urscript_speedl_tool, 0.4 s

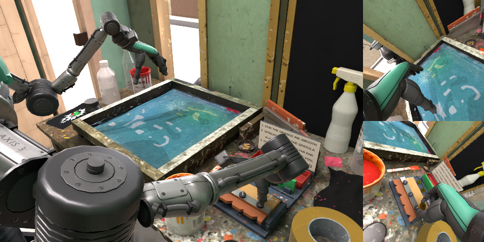R 153 500 486, -1 100 1, 17 -1 99, 9, tips 14 31 124, 16 63 125, 6 45 63, -10 43 56, -22 42 51. L -132 362 929, 0 100 0, -81 0 -59, 96, tips 15 12 123, 21 -106 124, 4 -106 125, -13 -107 122, -28 -104 102. Base. Camera 597, -3 51 86, 100 7 0

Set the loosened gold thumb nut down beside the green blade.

speedl(in_tool([-0.031, 0.043, -0.008, 0.04, 0.00, 1.32]), a=5) # right
rq_move(255) # right
set_thumb([0.006, 0.009, -0.004]) # right
set_index([0.000, -0.006, -0.003]) # right
set_middle([0.000, 0.000, 0.000]) # right
set_ring([0.000, 0.000, 0.000]) # right
set_little([0.000, 0.000, 0.000]) # right
speedl(in_tool([0.000, 0.000, 0.000, 0.00, 0.00, 0.00]), a=5) # left
rq_move(0) # left
set_thumb([0.000, 0.000, 0.000]) # left
set_index([0.000, 0.000, 0.000]) # left
set_middle([0.000, 0.000, 0.000]) # left
set_ring([0.000, 0.000, 0.000]) # left
set_little([0.000, 0.000, 0.000]) # left
set_base([0.000, 0.000, 0.000])
